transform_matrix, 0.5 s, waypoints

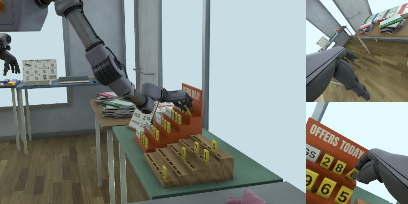R 425 -635 204, 41 -42 -81, 36 -74 57, 0, tips 15 40 124, 21 56 125, 5 55 125, -12 43 56, -28 40 51. L 593 425 346, 0 0 -100, -100 0 0, 96, tips 15 12 123, 26 -105 124, 5 -106 125, -16 -106 122, -40 -102 103. Base. Camera -1168 -868 547, 95 24 -19, 24 -97 -2
right matrix: 0.840 0.355 0.411 0.425 0.521 -0.740 -0.425 -0.635 0.153 0.571 -0.807 0.204; gripper: 0.000; thumb: 0.015 0.040 0.124; index: 0.021 0.056 0.125; middle: 0.005 0.055 0.125; ring: -0.012 0.043 0.056; little: -0.028 0.040 0.051
left matrix: 0.000 -1.000 0.000 0.593 -1.000 0.000 0.000 0.425 0.000 0.000 -1.000 0.346; gripper: 0.096; thumb: 0.015 0.012 0.123; index: 0.026 -0.105 0.124; middle: 0.005 -0.106 0.125; ring: -0.016 -0.106 0.122; little: -0.040 -0.102 0.103
base: 0.000 0.000 0.000

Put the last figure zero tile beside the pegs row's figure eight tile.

right matrix: 0.850 0.496 0.177 0.438 0.525 -0.824 -0.212 -0.648 0.040 0.273 -0.961 0.199; thumb: 0.023 0.082 0.099; index: 0.019 0.035 0.115; middle: 0.005 0.034 0.113; little: -0.028 0.041 0.051
left matrix: 0.000 -1.000 0.001 0.593 -1.000 0.000 0.000 0.425 0.000 -0.001 -1.000 0.346
